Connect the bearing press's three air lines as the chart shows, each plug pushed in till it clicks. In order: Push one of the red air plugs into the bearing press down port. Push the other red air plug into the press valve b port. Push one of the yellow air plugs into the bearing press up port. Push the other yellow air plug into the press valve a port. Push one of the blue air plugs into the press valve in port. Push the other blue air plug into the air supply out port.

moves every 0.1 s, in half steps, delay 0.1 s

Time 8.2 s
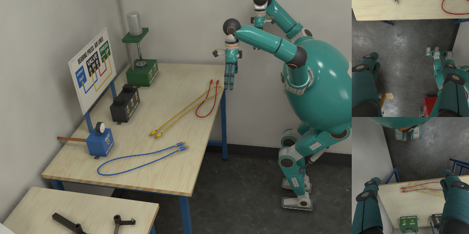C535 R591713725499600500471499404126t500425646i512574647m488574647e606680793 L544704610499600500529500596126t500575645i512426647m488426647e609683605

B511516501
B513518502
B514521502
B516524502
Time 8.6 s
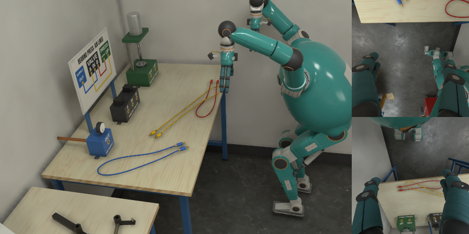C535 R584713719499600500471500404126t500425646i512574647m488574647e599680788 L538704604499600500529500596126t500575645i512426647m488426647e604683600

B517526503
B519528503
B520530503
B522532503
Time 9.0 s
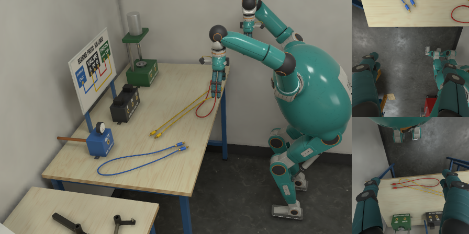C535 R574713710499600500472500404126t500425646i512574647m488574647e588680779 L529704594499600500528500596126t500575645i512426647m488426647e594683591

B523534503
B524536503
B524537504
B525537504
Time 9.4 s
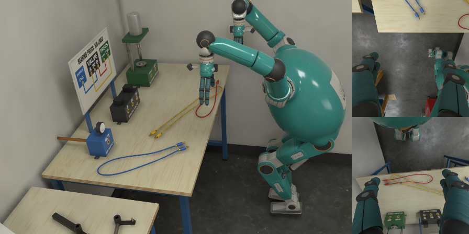C535 R560713698499600500473499404126t500425646i512574647m488574647e573680767 L516704582499600500527500596126t500575645i512426647m488426647e581683579

B526538504
B526539504
B526539503
B526539503
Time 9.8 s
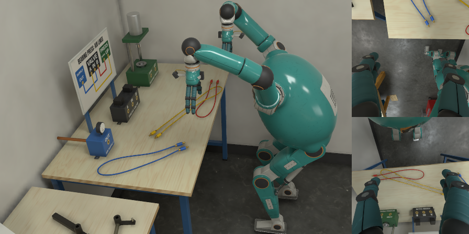C535 R544713684499600500474499403126t500425646i512574647m488574647e557680753 L501704567499600500526500597126t500575645i512426647m488426647e567683565

B526539504
B525538504
B525537504
B524536503
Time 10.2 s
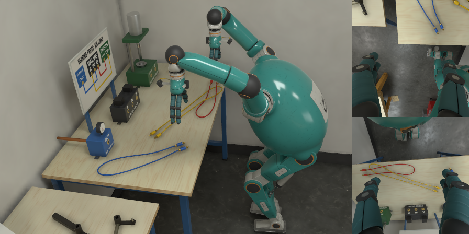C535 R528713669499600500475500403126t500425646i512574647m488574647e540680738 L487704552499600500525500597126t500575645i512426647m488426647e553683551

B523535503
B522534503
B522532503
B521530503
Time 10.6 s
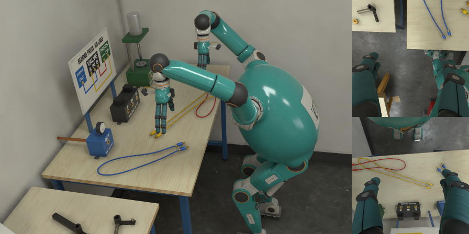C535 R514713656499600500476500403126t500425646i512574647m488574647e526680725 L474704538499600500524500597126t500575645i512426647m488426647e540683538

B519527503
B516525503
B515523502
B514520502
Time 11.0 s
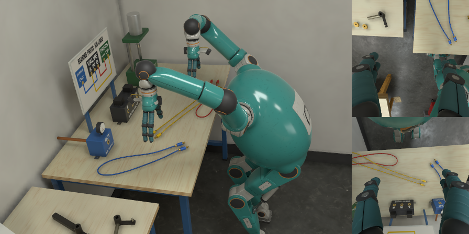C535 R503713645499600500477500403126t500425646i512574647m488574647e514680714 L464704527499600500523500597126t500575645i512426647m488426647e530683527

B512518502
B510515501
B508512501
B506508501
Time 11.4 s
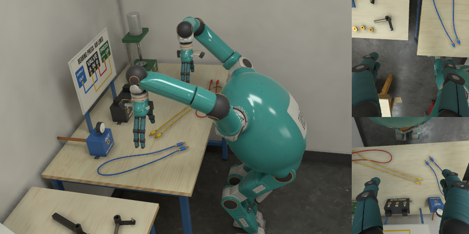C535 R496713638499600500478500403126t500425646i512574647m488574647e506680708 L457704520499600500523500597126t500575645i512426647m488426647e523683520

B503505501
hold
hold
hold
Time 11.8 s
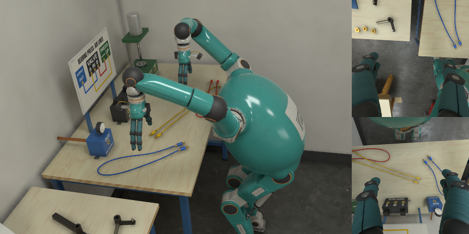C535 R494713636499600500478500402126t500425646i512574647m488574647e504680705 L455704518499600500522500597126t500575645i512426647m488426647e521683518

hold
hold
hold
hold
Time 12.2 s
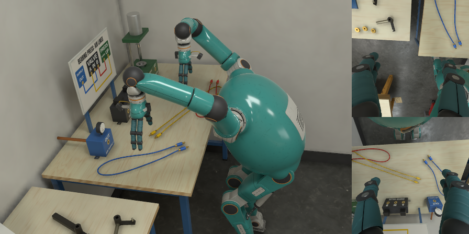C535 R494713636499600500478500402126t500425646i512574647m488574647e504680705 L456704518499600500522500597126t500575645i512426647m488426647e521683518

hold
E487501
E461503
E427506
E396509
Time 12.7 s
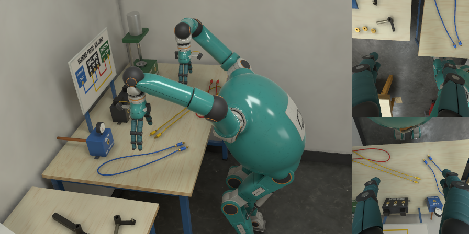C535 R494713636499600500478500402126t500425646i512574647m488574647e504680705 L456704518499600500522500597126t500575645i512426647m488426647e521683518

E375511
E368511
E375510
E397508
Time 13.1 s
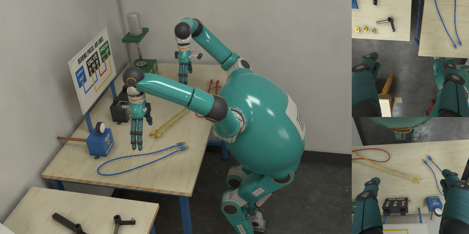C535 R494713636499600500478500402126t500425646i512574647m488574647e504680705 L456704518499600500522500597126t500575645i512426647m488426647e521683518

E431506
hold
hold
hold
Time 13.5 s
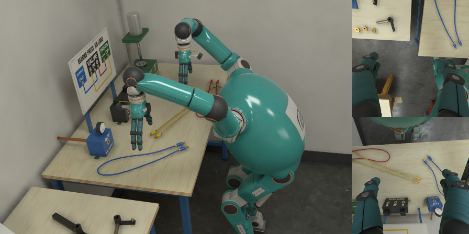C535 R494713636499600500478500402126t500425646i512574647m488574647e504680705 L456704518499600500522500597126t500575645i512426647m488426647e521683518

hold
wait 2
R499502501t500501500i500499500m500499500
R497508508t500509500i500491500m500491500
R497514520t500512500i500488500m500488500
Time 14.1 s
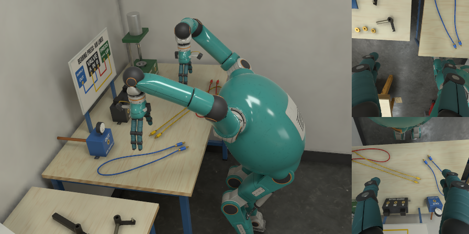C535 R494713636499600500478500402126t500425646i512573647m488573647e504680705 L456704518499600500522500597126t500575645i512426647m488426647e521683518

R492526535500504500500t500511500i500489500m500489500
R488538548500508500500t500508499i500490499m500490499
R485548562500516500500t500506500i500489500m500489500
R483554572501522501500t500506500i500489500m500489500
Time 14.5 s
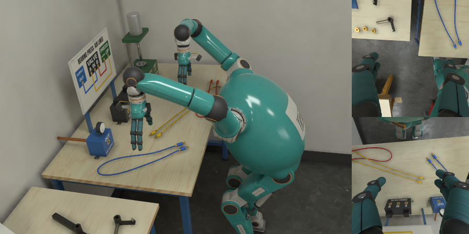C535 R492719643499600500475500403103t500439646i512559647m488559647e504684713 L456704518499600500522500597126t500575645i512426647m488426647e521683518

R483558575501528501500t500506500i500488500m500488500e523528572
R483558575501530501500t500507500i500489500m500489500
R482558573501530501500t500508500i500489500m500489500
R480560575501532501500t500508500i500488500m500488500
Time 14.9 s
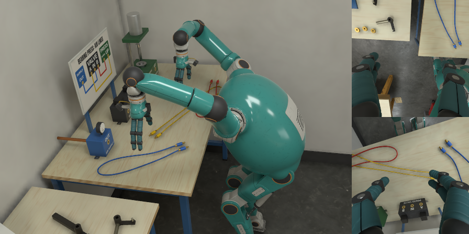C535 R489732659498600501456500410082t500446646i512545647m488545647e508691729 L456704518499600500522500597126t500575645i512426647m488426647e521683518

R482560576501532501500t500509500i500488500m500488500
R483558575501530501500t500509500i500488500m500488500
R482558573501530501500t500509500i500488500m500488500e539530552
R482560576501532501500t500511500i500494500m500494500
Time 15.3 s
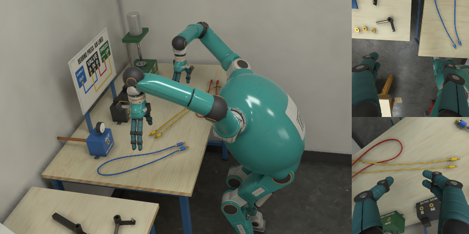C535 R485745676497600502436500423058t500456646i512532647m488532647e515699742 L456704518499600500522500597126t500575645i512426647m488426647e521683518

R483558575501532501500t500512500i500495500m500495500
R485558576503532500500t500512500
R492554578503530503500t500503499i500496499m500496499
R502552582503530503500t500510497i500490497m500490497
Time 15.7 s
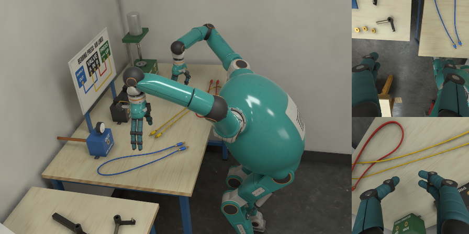C535 R481758693498600503419500441037t500470646i512524647m488524647e524707752 L456704518499600500522500597126t500575645i512426647m488426647e521683518

R513546582503530500500t500504499i500498499m500498499
R523540584503532500500t500511497i500494498m500494498
R534530584501532501500t500500501i500505501m500505501
R544524583501530501500
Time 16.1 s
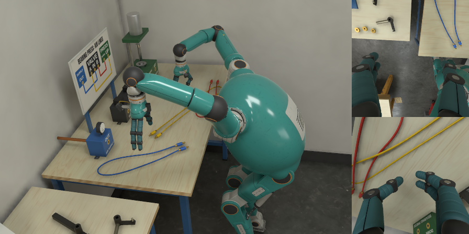C535 R484768711498600505408500462024t500477644i512519645m488519645e537713760 L456704518499600500522500597126t500575645i512426647m488426647e521683518

R554518579503530500500i500505502m500505502
R560512576503532500500
R561510574503532500500
R561510574503532500500
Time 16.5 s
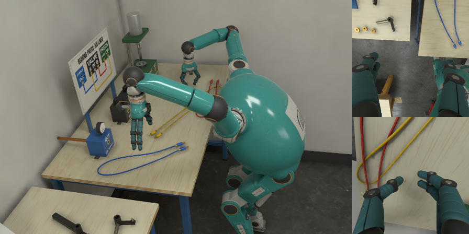C535 R495773728498600506401499485030t500476645i512523647m488523647e559716764 L456704518499600500522500597126t500575645i512426647m488426647e521683518

R561510574504530499500e591516493
R561510574503530497500
R560508576501528499500
R560508573503524500500
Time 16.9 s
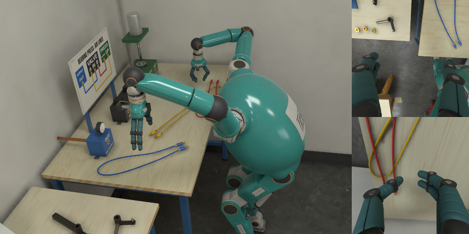C535 R509775745500600508400500508030t500476645i512523647m488523647e579719762 L456704518499600500522500597126t500575645i512426647m488426647e521683518

R553508563503518500500
R543508553501510499500e547510482
R531506540e533510488
R519502526500502500500
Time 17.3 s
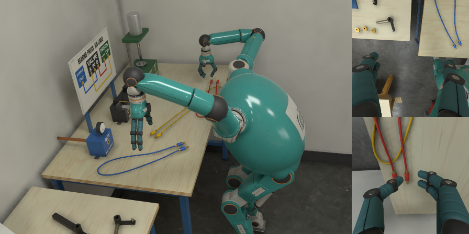C535 R521777759502600508402500522030t500476645i512523647m488523647e594721757 L456704518499600500522500597126t500575645i512426647m488426647e521683518

R511502511
R503500503
hold
hold
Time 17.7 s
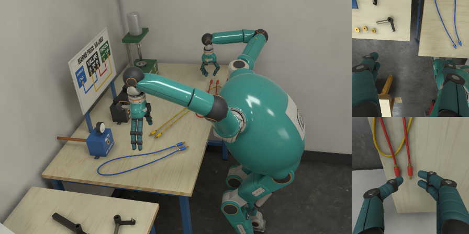C535 R524777762502600508403500523030t500476645i512523647m488523647e597722756 L456704518499600500522500597126t500575645i512426647m488426647e521683518

R500514500
R499528499
R499538499501500499500
R499544499
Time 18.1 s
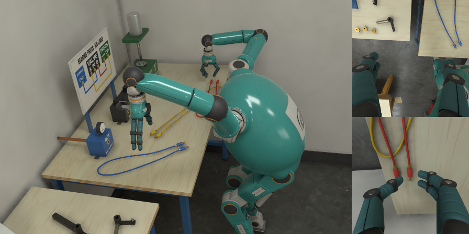C535 R523780762502600508403500523030t500476645i512523647m488523647e596721756 L456704518499600500522500597126t500575645i512426647m488426647e521683518

R500538497
R501528499e501506501
R500516500
hold
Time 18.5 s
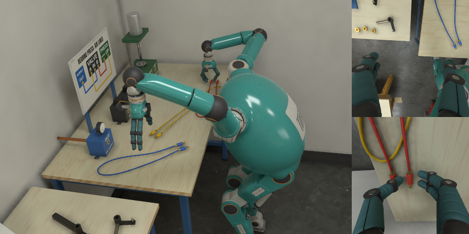C535 R523788762503600509403501523030t500476645i512523647m488523647e595721756 L456704518499600500522500597126t500575645i512426647m488426647e521683518

hold
hold
R501502499
R500506500
R500510500
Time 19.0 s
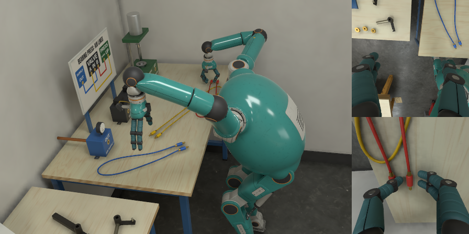C535 R523789762502600509403500523030t500476645i512523647m488523647e595722757 L456704518499600500522500597126t500575645i512426647m488426647e521683518

R500512500
R500512500
R500512500
R500500500
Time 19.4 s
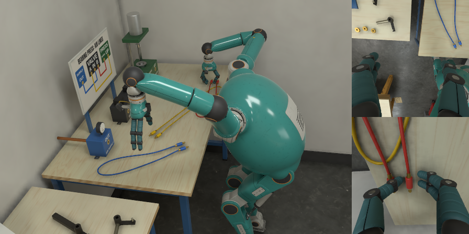C535 R523791762502600509403500523029t500476645i512522646m488523647e595721757 L456704518499600500522500597126t500575645i512426647m488426647e521683518

hold
hold
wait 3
Rt500504501i500495500m500495500
hold
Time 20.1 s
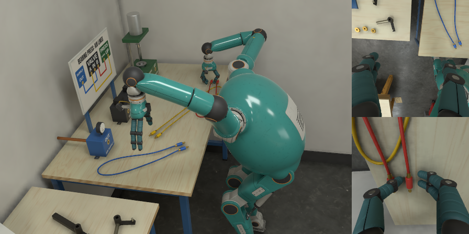C535 R523791762502600509403500523030t500476645i512523647m488523647e595721757 L456704518499600500522500597126t500575645i512426647m488426647e521683518

Rt500505500i500495500m500494500
Rt500506500i500495500m500494500
Rt500506500i500495500m500494500
Rt500505500i500495500m500494500
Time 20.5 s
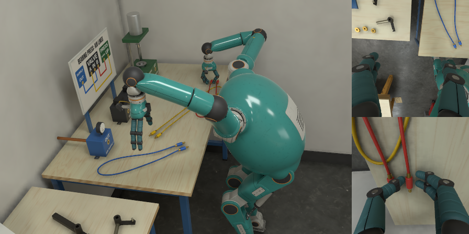C535 R523791762502600509403500523019t500482646i512518647m488517647e595721757 L456704518499600500522500597126t500575645i512426647m488426647e521683518

Rt500506500i500495500m500494500
Rt500500499i500495500m500499500
Rt500500499i500495500m500500499
Ri500495500
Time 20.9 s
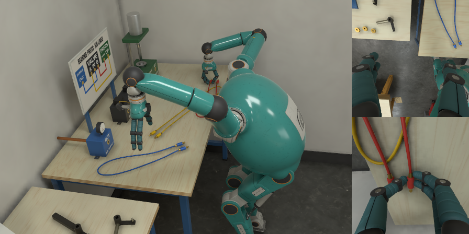C535 R523791762502600509403500523011t500485646i512513647m488514648e595721757 L456704518499600500522500597126t500575645i512426647m488426647e521683518

Rt500508497i500496498m500492497
Rt500519492i500489495m500484494
Rt500527486i500482491m500478491
Rt500527485i500480490m500478490
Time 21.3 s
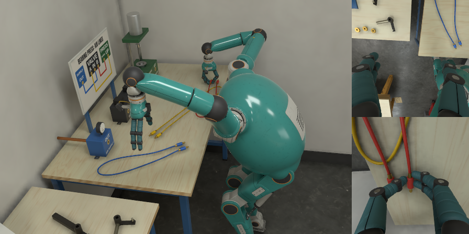C535 R523791762502600509403500523008t500486645i512510647m488513647e595721757 L456704518499600500522500597126t500575645i512426647m488426647e521683518

hold
hold
Rt500525486
hold
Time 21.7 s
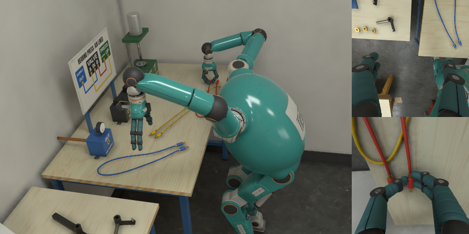C535 R523791762502600509403500523006t500488645i512510646m488512647e595721757 L456704518499600500522500597126t500575645i512426647m488426647e521683518

hold
R500484500
R497464500500498500500
R487438501500488500500
R473420504500474500500
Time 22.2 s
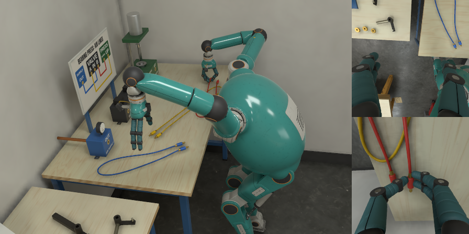C535 R523786762502600509402500521006t500488645i512510646m488512647e595721756 L456704518499600500522500597126t500575645i512426647m488426647e521683518

R448426506500456500500e456502521
R426446510500442500500
R409470513500434500500
R405488514500434500500
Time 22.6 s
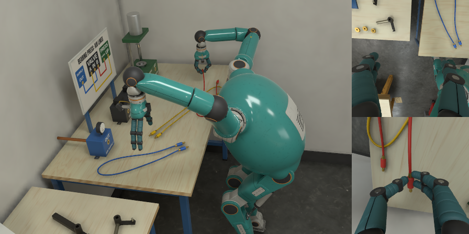C535 R510771764499600509401500485006t500488645i512510646m488512647e587720760 L456704518499600500522500597126t500575645i512426647m488426647e521683518

R402498514500434500500
R402502514500432500500
R404504513500432500500
R404504513499434501500
